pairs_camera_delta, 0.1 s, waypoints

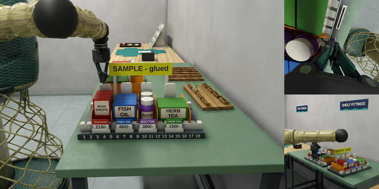R -194 -82 1183, 1 95 32, -100 2 -3, 2. Base. Camera 384, -1 -94 -33

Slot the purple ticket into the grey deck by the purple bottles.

rotation rx=+0.5 ry=+0.0 rz=-0.1 grip=+7 | base forward=+0 left=+0 turn_left=+0.0
